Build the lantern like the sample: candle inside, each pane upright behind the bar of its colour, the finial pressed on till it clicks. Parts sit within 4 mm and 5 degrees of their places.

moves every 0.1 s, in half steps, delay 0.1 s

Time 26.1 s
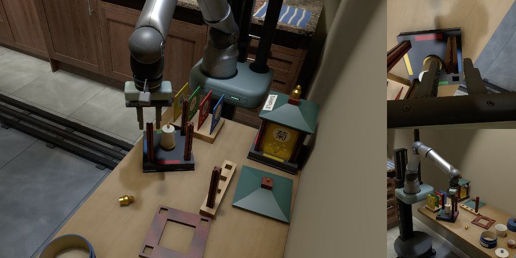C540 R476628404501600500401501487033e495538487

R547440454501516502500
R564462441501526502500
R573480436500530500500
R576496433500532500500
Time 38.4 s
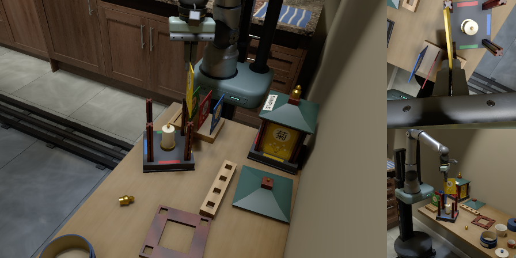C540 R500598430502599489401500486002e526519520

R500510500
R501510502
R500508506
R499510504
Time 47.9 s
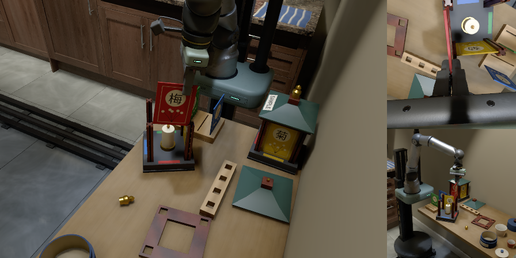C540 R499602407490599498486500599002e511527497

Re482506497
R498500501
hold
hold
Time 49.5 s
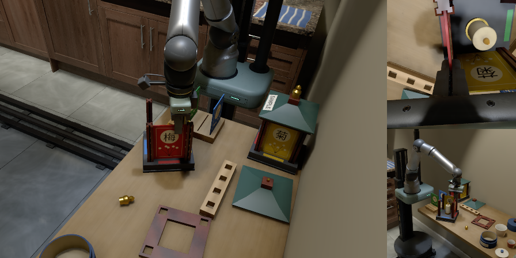C540 R495635407501600500486500599002e500536488

hold
R500500500500500500515
hold
hold
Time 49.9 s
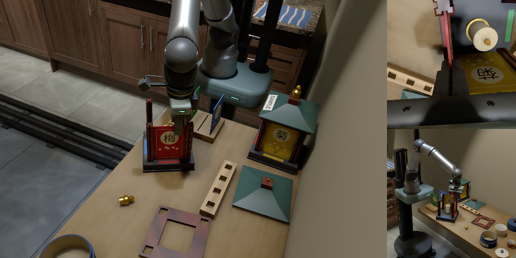C540 R495635407501600500486500599002e500536488

hold
R500490500500496500500
R500472500500490500500e497494511
R501448502500482500500e500488521
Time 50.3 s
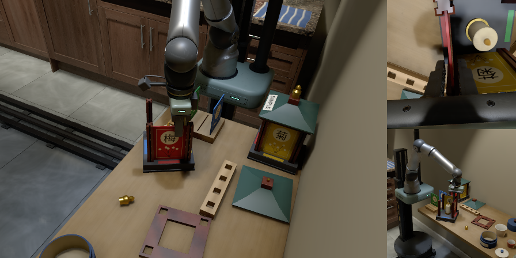C540 R495634407501600500485500599017e500535488

R501426504500474500500e506484527
R506422519500470500500
R512432547500468500500
R520452571500466500500
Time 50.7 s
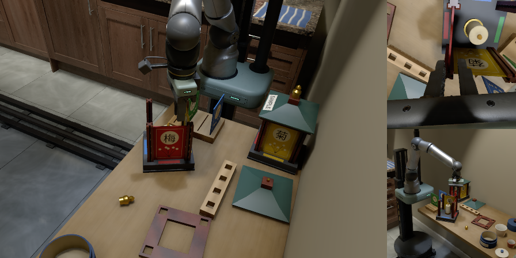C540 R496620409501600500468500595017e502532494

R524474587500464500500
R524490593500464500503
R523502596500466500500
R523512596502466499500
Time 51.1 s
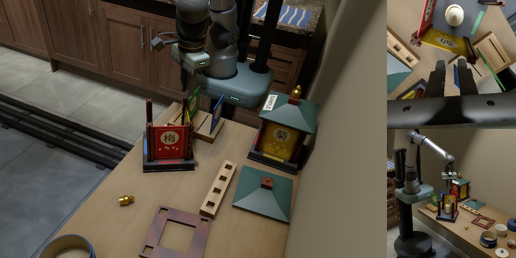C540 R501613427500600500443501582020e513522511

R520520594502464499500
R519530590500464500500
R518538588500466500500
R516548579502466499503
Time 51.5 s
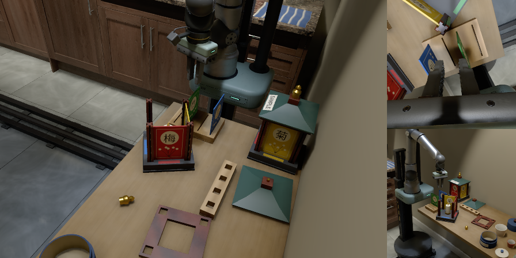C540 R505617448500600499423501564020e532518525

R513556565502468499500
R509556543500474500500
R504544522500482500500
R500526506500488500500
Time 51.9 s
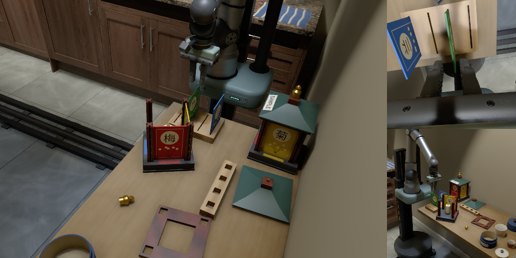C540 R508629463500600500410500544023e540518529

R500510500
hold
hold
hold
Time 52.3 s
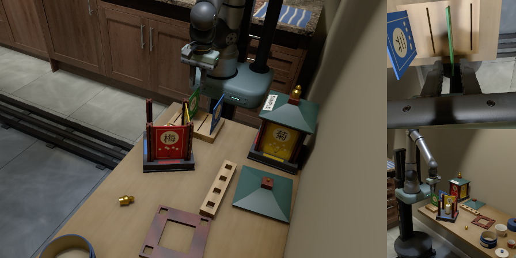C540 R508633463500600500408500539023e538518528

R500520500
R500540500
R499544498
R500536500500502500477
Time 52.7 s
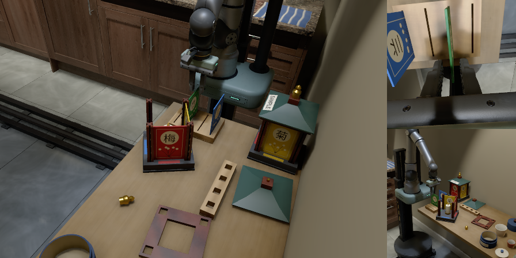C540 R508638463500600500408500539023e534518526

R500520500
R500502500
R500494500
R500490500
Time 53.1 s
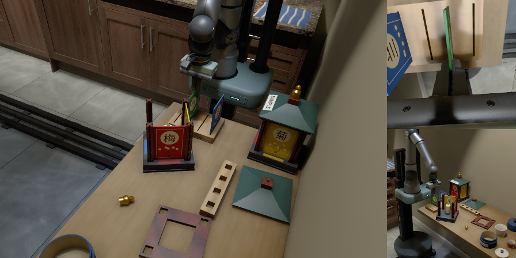C540 R508642463500600500408500540002e529518523

R499476498
R500458500
R500438500501508502500
R500422500499518502500e575502534
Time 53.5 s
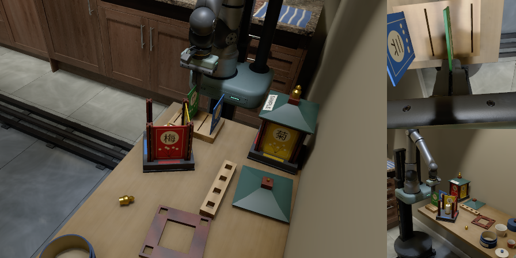C540 R508635463500600500409500541002e535518526

R500416500498528501500e577506533
R499416498496532501500e567510528
R499416498497534503500e550510529
R499416498499534502500e527508534
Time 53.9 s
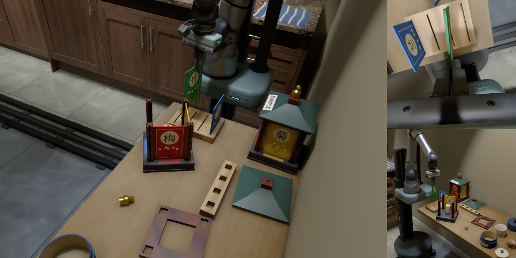C540 R508616463498600498420500560002e551519534

R498416499499534502500e506506534
R494418495497534503500e501502525
R487428477497534503500
R478442456499534502500
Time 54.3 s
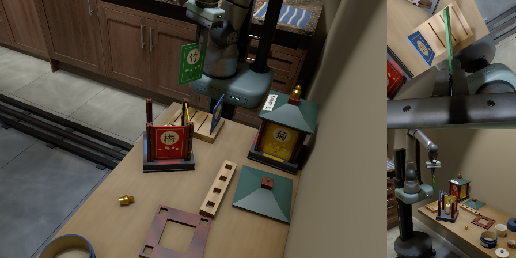C540 R508597462495600496438500579002e555521541

R467462439499534502500
R464480429497534503500
R462498424497534503500
R465510425499534504500
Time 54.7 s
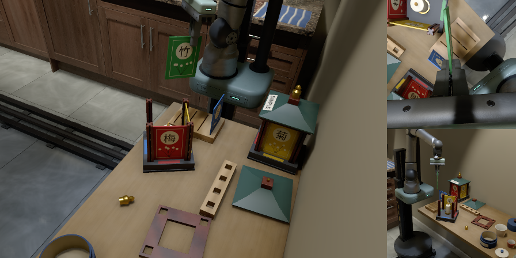C540 R501590450493600497458500591002e545518533

R470524436499532504500
R478532448497528503500
R487532471499518502500
R495528491499510502500
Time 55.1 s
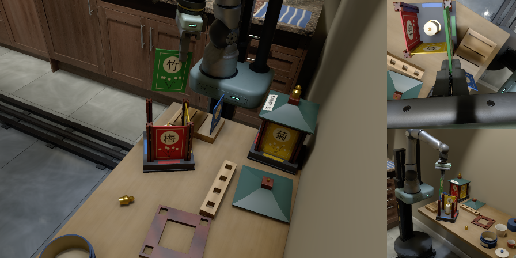C540 R494595435489599499483500599002e527518522

R500516500
R501504502500502500500
hold
R500500500
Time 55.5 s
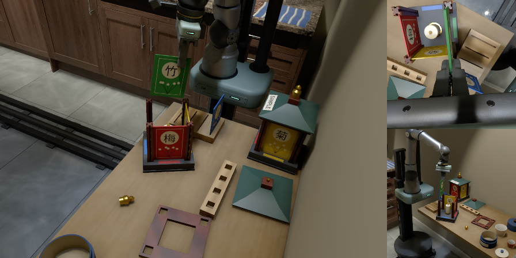C540 R494598435489599499487500599002e525519520

hold
R501502502
R501506504
R501510502
R500512500
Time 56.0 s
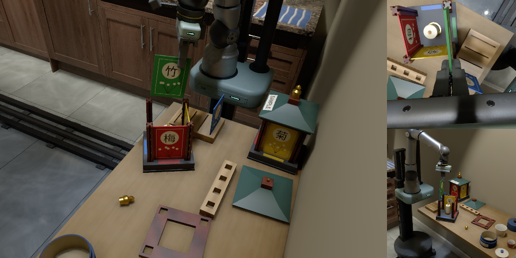C540 R494599435489599499487500599002e525519520

R502510499
R504508501
R504510501499500498500
R500512500
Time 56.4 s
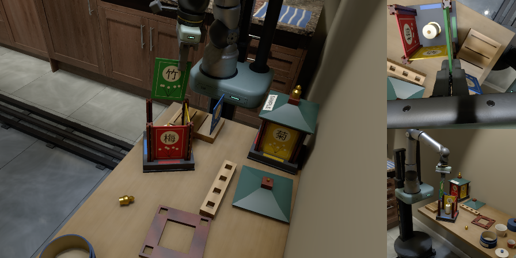C540 R495601435489599499487500599002e524519520

R494512500501500496500
R491510498500500492500
R496512499
R500512500
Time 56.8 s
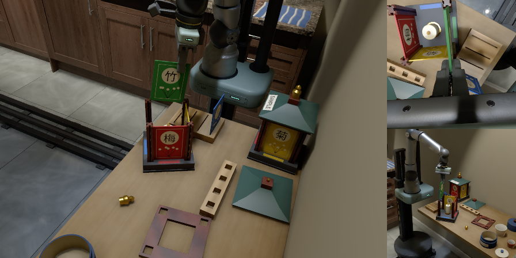C540 R494603435490599498487500599002e523519519

R502512499502500493500
hold
R500508500
R502498501501500496500
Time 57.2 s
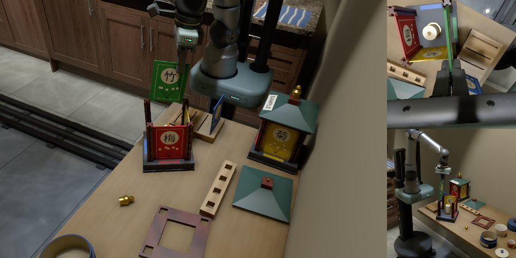C540 R494603435490599498487500599002e523519519

R502486501501500498500
R502478499501500502500
R502476499499500504500
R502484499
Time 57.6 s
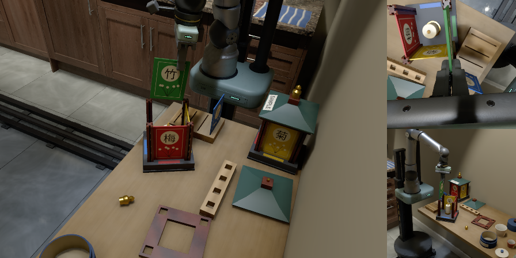C540 R494600435491600499487500599002e524519520

hold
hold
hold
R500504500
R502506499500498500500
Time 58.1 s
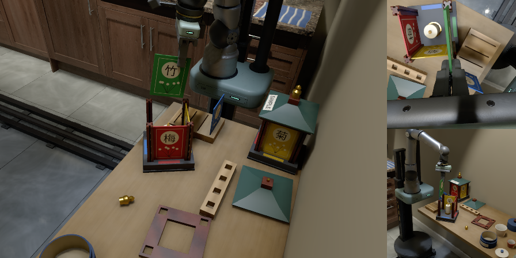C540 R494598435490599499487500599002e525519520

R502508499
R502510499
R504512501
R506510500
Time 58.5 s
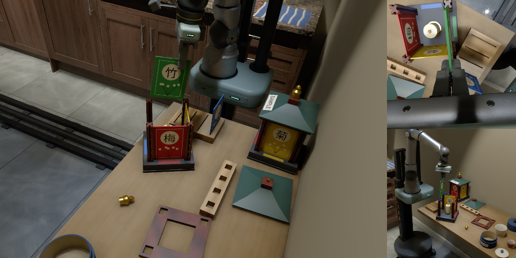C540 R494600435490599499486500599002e524519520

R504510501
R500512500
R494512500501500496500
R491510498502500491500
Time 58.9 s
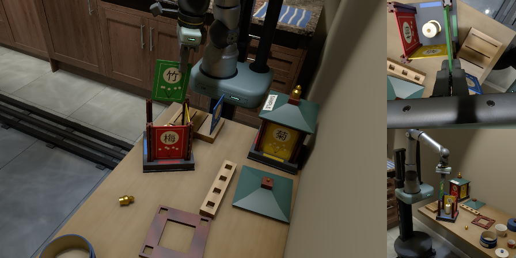C540 R495603435490599499486500599002e524519520

R493506498
hold
hold
hold
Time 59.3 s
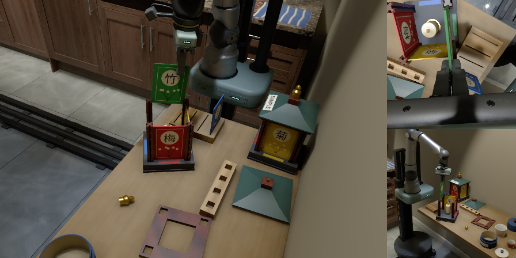C540 R494604435494600499486500599002e522519518

R492516500500500494500
R487534500500500487500
R487552498501500489500
R494564500501500496500
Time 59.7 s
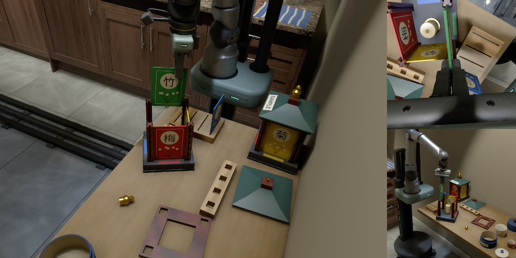C540 R493607435497600499486500599002e519520517

R499572498
R500576500e462514478
R500572500500500500500
R500564500
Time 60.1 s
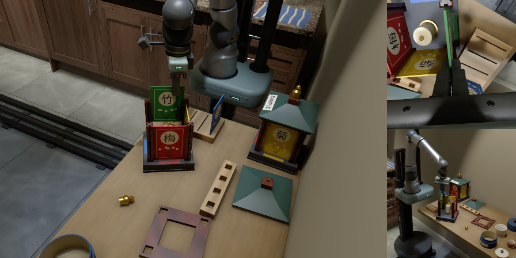C540 R492624434501600500486500599002e511523512

R500548500
R500532500
R500514500
R498504501
